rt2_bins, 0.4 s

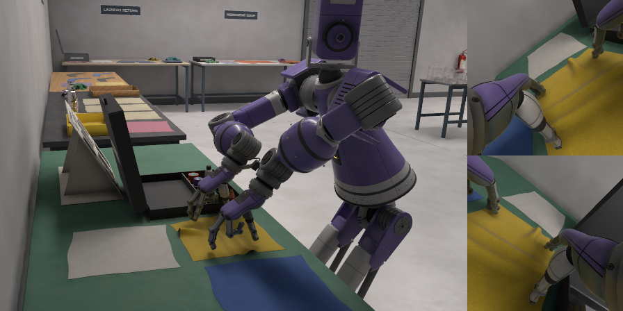R 476 62 29, 0 0 -100, 100 2 0, 96, tips 15 -11 123, 24 102 126, 6 106 126, -10 40 66. L 472 238 29, -1 0 -100, -100 -2 1, 96, tips 15 12 123, 24 -104 124, 6 -106 125, -10 -40 66. Base. Camera 854 1246 556, -33 -90 -27, -94 34 3

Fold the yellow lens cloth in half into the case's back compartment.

0 126 128 128 128 128 128 67 128 135 127 127 116 127 128 115 128 128 128 128 126 127 128 128 128 128 78 128 115 128 128 140 128 129 141 128 128 128 128 128 128 128
